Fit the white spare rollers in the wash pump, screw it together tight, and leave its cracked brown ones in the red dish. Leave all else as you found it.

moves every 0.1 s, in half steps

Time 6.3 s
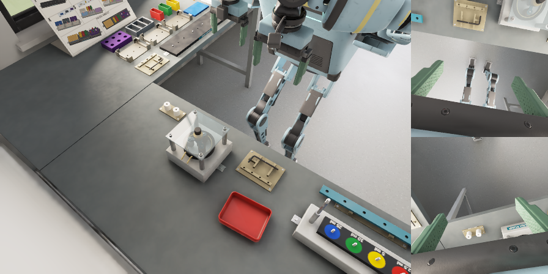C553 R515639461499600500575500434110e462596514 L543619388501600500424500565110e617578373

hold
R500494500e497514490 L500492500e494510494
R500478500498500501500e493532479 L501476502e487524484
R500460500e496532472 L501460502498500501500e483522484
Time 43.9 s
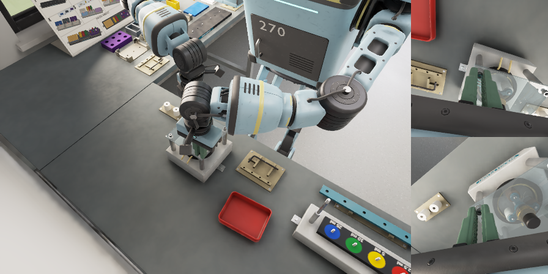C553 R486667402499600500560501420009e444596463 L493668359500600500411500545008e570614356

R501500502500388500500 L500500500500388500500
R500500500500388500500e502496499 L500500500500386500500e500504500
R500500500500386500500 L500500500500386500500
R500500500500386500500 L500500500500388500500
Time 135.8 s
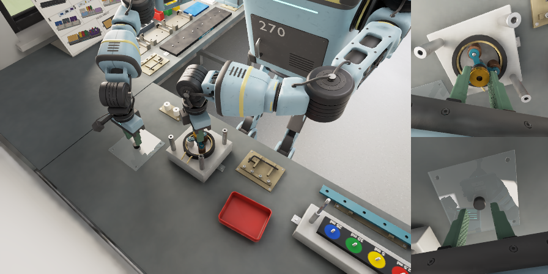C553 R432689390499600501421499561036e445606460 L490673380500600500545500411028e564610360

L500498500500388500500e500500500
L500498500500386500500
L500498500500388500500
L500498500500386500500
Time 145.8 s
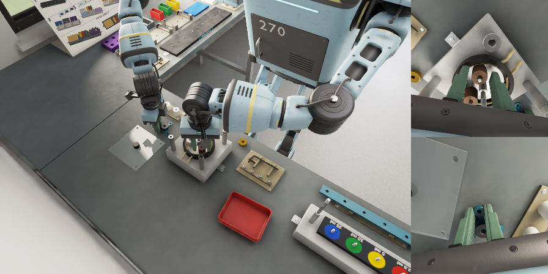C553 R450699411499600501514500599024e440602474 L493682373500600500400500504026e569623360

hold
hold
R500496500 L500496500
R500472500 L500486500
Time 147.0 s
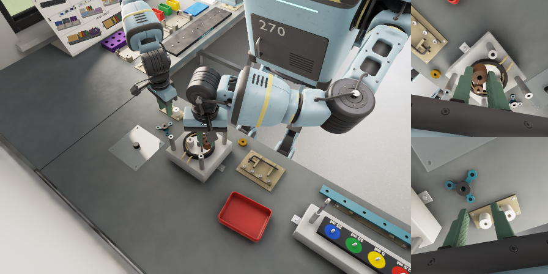C553 R459685420499600500427499568036e438593483 L499664363501600500400501505023e573614354

R533492532500406500500e495512532 L545508419500502500500
R531492533500406500500e497502524 L541522424
R530492530500410500500e498494517 L537532430
R518494520502444499500 L535540434
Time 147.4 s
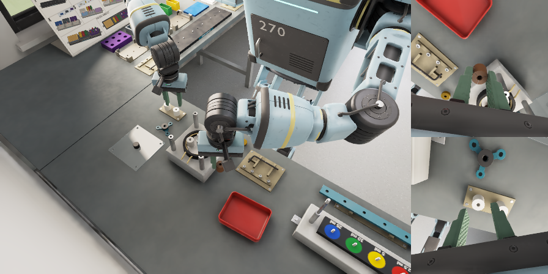C553 R466683427499600500400499508036e437594489 L508669347501600500400501506023e583616348

R506498506502482499500 L532544437500502500500e534512486
R500500500500498500500 L532544437e531508490
L532546437
L533548439
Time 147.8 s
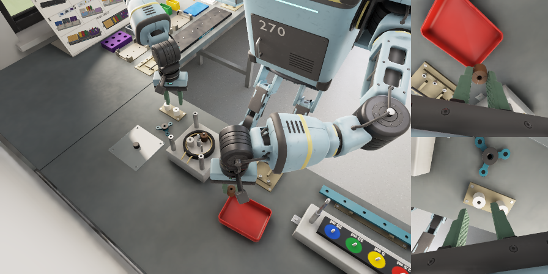C553 R466683427499600500400499505036e437594489 L515679333501600501400501507023e590619346

R500500500 L530542443498502501500
L519526465
L505508488
hold
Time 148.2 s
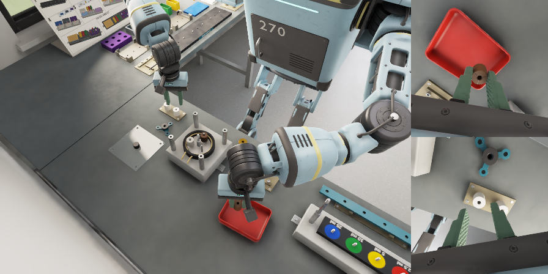C553 R466683427499600500400499505036e437594489 L519684327500600500400500508023e593621345

hold
R502522499 L500520500
R502540499 L499540498
R500542500 L501546497
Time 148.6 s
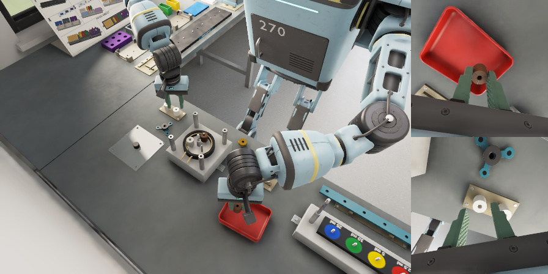C553 R466689427499600500400499505036e437596488 L519690327500600500400500508023e592623346

R499532498 L499538498
R500526500 L501528502
R500518500e501520497 L500518500
R500508500
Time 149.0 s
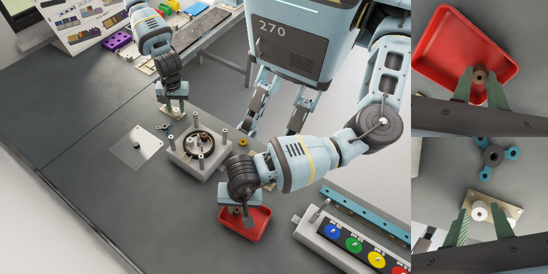C553 R466694427499600501400499505036e437600486 L519695327500600500400500508023e591626347

hold
hold
L500500500
R500500500500500500464 L500500500500500500513
hold
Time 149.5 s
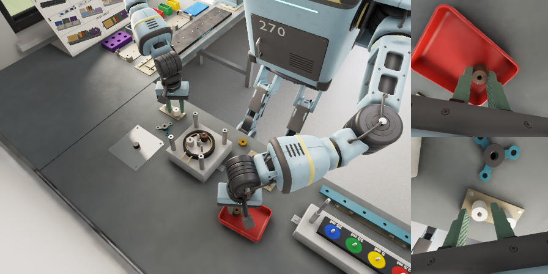C553 R466694427499600500400499505033e437601487 L518695327500600500400500508030e591627347

hold
hold
R500498500 L500496500
R500484500 L500476500
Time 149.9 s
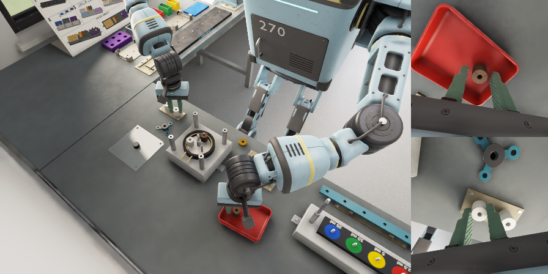C553 R466694427499600500400499505023e437601487 L519695327500600500400500508036e591627347

R500466500 L500454500e505472488
R500452500 L500438500
R500444500 L501430502
R504432495 L501426502
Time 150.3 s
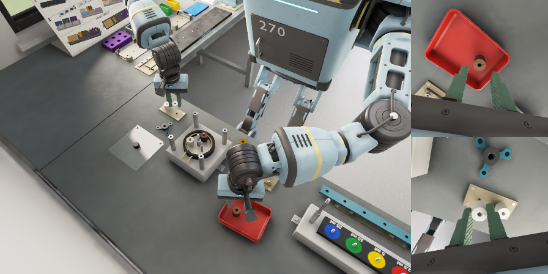C553 R466684427499600500400499505023e437596490 L519682327500600500400500508036e593620345

R506422486e502462504 L500432500
R516430466e506462474 L500460500
R526444447e510470447 L500486500
R535458429e515474426
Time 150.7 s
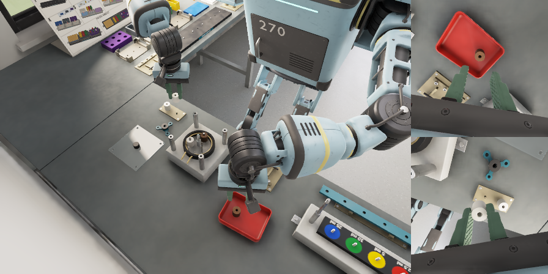C553 R469669420499600500400499505023e439589485 L519672327500600500400500508036e593616344

R540468419
R540474417
R539486420
R538494423
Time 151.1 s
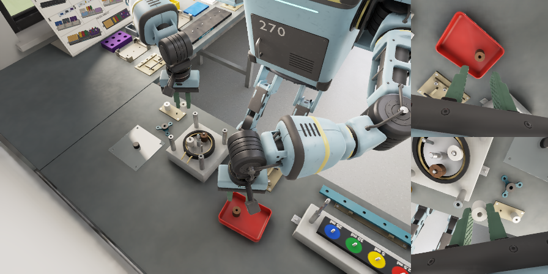C553 R478663402499600501400499505023e444586466 L519672327500600500400500508036e593616344

R538500423
R538502423e538502427
R538502423e542504430
R536502424e545508432
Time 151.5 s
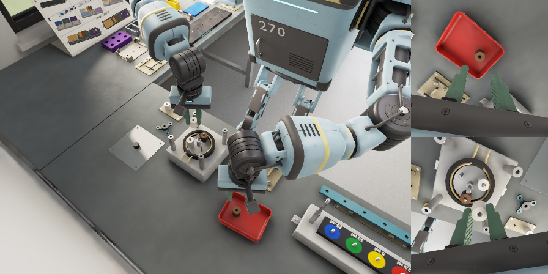C553 R486663385499600501400499505023e453587450 L519672327500600500400500508036e593616344

R535502431
R522500456
hold
hold
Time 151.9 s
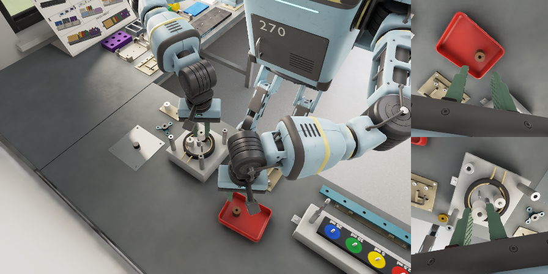C553 R491664375499600501400499505023e459589441 L519672327500600500400500508036e593616344

hold
R500500500
hold
R499510498
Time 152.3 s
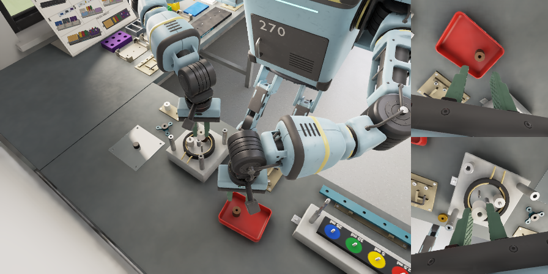C553 R491664375499600500400499505023e459589441 L519672327500600500400500508036e593616344

R500526496
R500536496
R500536496
R498530496
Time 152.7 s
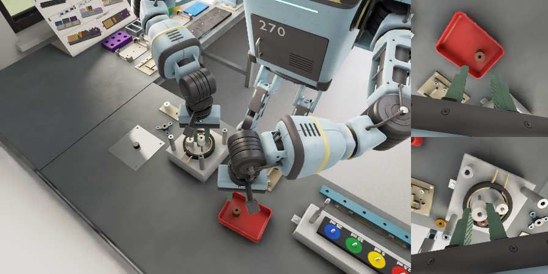C553 R491670374499600500400499505023e460593440 L519672327500600500400500508036e593616344

R499522498
R500512500
R500504500
hold
hold
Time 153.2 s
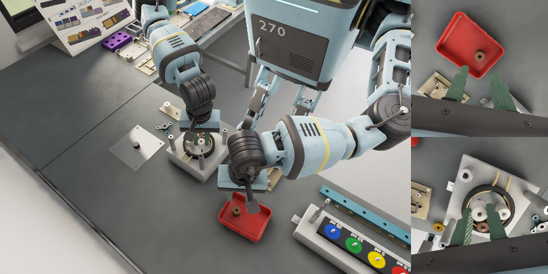C553 R491673374499600500400499505023e460594439 L519672327500600500400500508036e593616344

hold
R500512500
R500526500
R500530500
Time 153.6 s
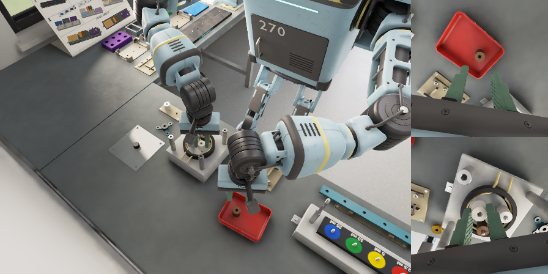C553 R491677374499600500400499505023e460596439 L519672327500600500400500508036e593616344

R500526500
R500520500
R500516500
hold
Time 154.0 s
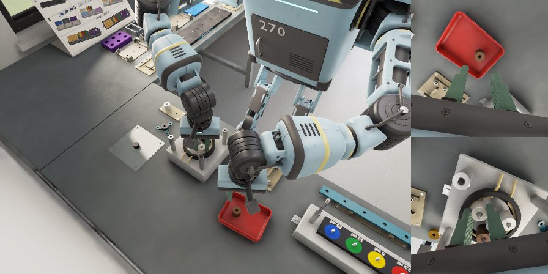C553 R491681374499600500400499505023e461599438 L519672327500600500400500508036e593616344

hold
hold
R500500500500500500513
hold
hold
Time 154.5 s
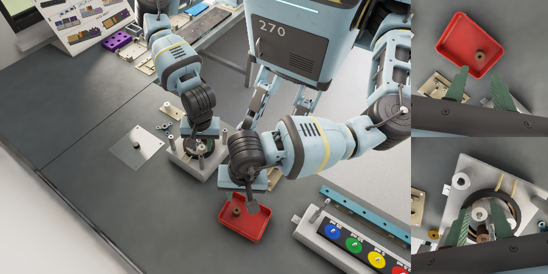C553 R491681374499600500400499505036e461599438 L519672327500600500400500508036e593616344

hold
R500486500 L500486500
R500460500 L500462500
R499440503 L490456519
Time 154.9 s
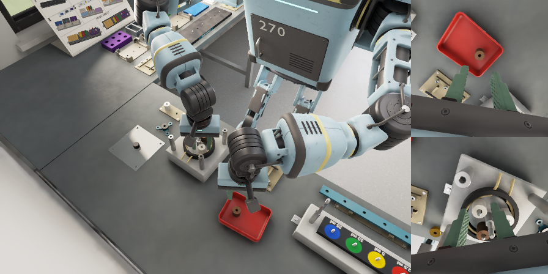C553 R491677374499600500400499505036e460597439 L518668327500600500400500508036e593614343

R498434508 L473474555500504500500
R486446525500502500500e482460526 L458492582501506497500
R469468553500504500500 L452500592501506497500e456500519
R457486576502506499500 L451506595500506500500e457502521
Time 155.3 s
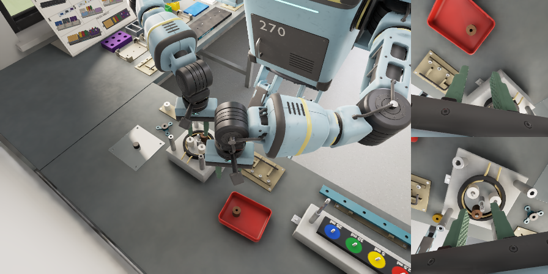C553 R488666380499600500400499507036e455589445 L510665342501600500401501511036e586613346

R450496588502506499500 L455506594500506500500e456506524
R449502591500506500500 L461506592500506500500e459508525
R449506591500506500500 L468508588500506500500e463508524
R452514585500506500500 L474510587500506500500
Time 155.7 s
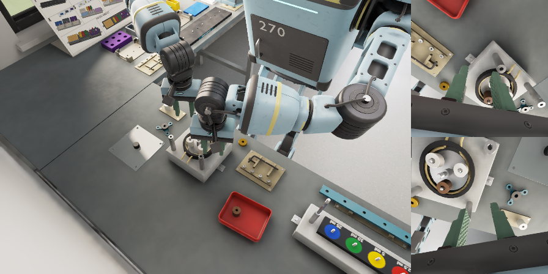C553 R477666400499600500401499511036e444587465 L501667362501600500401501516036e577615351

R456522578502506499500 L476510586500506500500
R459532572502506499500 L476512586502506499500
R459538567500508500500 L476510586503508501500
R459540567500508500500e487516568 L481506565
